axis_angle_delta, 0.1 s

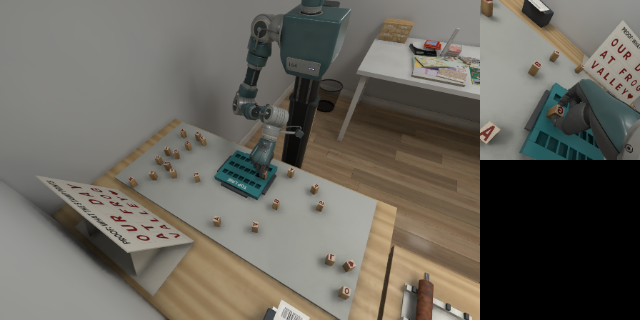R 441 35 884, 6 2 -100, 100 0 6, 6, tips 16 33 124, 15 63 125, 7 45 63, -10 42 56, -22 42 50. Base. Camera 949 267 1572, -56 -38 -74, -52 85 -4

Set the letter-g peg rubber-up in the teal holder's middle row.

position: 0.0 0.0 -0.5; gripper: 0.0; thumb: 0.1 1.1 -0.3; index: 0.2 -1.0 -0.3; middle: 0.0 0.0 0.0; ring: 0.0 0.0 0.0; little: 0.1 0.0 0.0
